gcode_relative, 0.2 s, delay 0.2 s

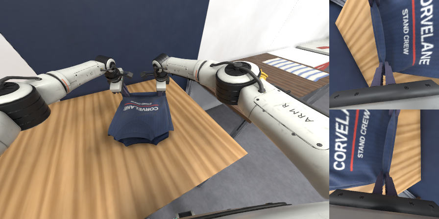R 722 -63 93, 41 1 -91, 91 -9 41, 8. L 743 145 94, 40 -9 -91, -91 9 -41, 8. Base. Head -8 45. Camera 150 -11 519, 70 -10 -71, -14 -99 0

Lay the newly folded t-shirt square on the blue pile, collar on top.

T1 G91 G1 X4.1 Y0.3 Z-1.7 A-0.1 B-0.6 C0.0 S6.2
T2 G91 G1 X4.8 Y-0.2 Z-2.4 A-0.1 B-0.6 C0.0 S5.6
